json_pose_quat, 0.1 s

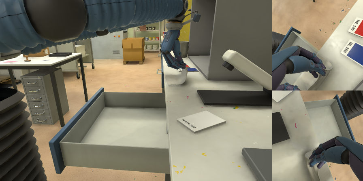R 851 292 949, 50 23 -84, -76 -36 -55, 0, tips 15 35 143, 24 46 143, 6 47 143, -10 42 138. L 852 427 949, 53 -9 -84, 83 -13 54, 0, tips 15 -37 143, 24 -48 143, 6 -47 142, -10 -42 138. Camera 748 -465 1111, -12 93 -35, 99 12 -3
{"right": {"position": [0.851, 0.292, 0.949], "rotation": [0.239, -0.809, 0.514, -0.155], "gripper": 0.000, "thumb": [0.015, 0.035, 0.143], "index": [0.024, 0.046, 0.143], "middle": [0.006, 0.047, 0.143], "ring": [-0.010, 0.042, 0.138]}, "left": {"position": [0.852, 0.427, 0.949], "rotation": [0.215, 0.730, 0.622, 0.183], "gripper": 0.000, "thumb": [0.015, -0.037, 0.143], "index": [0.024, -0.048, 0.143], "middle": [0.006, -0.047, 0.142], "ring": [-0.010, -0.042, 0.138]}}

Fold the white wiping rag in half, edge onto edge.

{"right": {"position": [0.867, 0.293, 0.933], "rotation": [0.240, -0.809, 0.513, -0.157], "thumb": [0.016, 0.051, 0.141], "index": [0.021, 0.037, 0.138], "middle": [0.006, 0.042, 0.140]}, "left": {"position": [0.867, 0.427, 0.933], "rotation": [0.216, 0.729, 0.622, 0.185], "thumb": [0.016, -0.051, 0.141], "index": [0.021, -0.039, 0.139], "middle": [0.006, -0.043, 0.140]}}
